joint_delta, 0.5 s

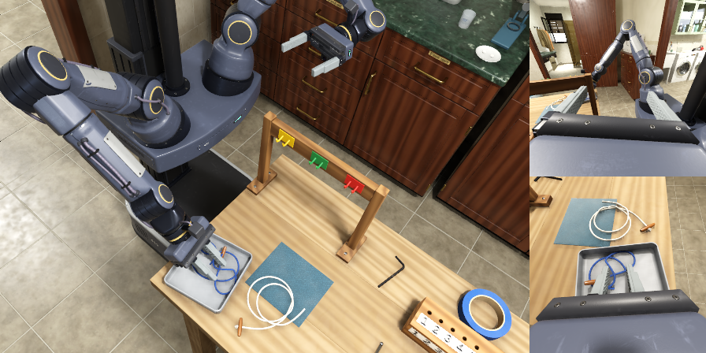R joints -114 -25 -139 119 4 -1 124, 483 -363 31, 68 12 -72, 17 -98 0, 30. L joints 33 16 28 109 52 92 52, 341 94 281, -27 -96 -7, -96 27 -11, 110. Torso joints 472. Camera 763 -639 976, -31 48 -82, 77 63 8

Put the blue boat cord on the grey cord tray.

R716578701537526571483500
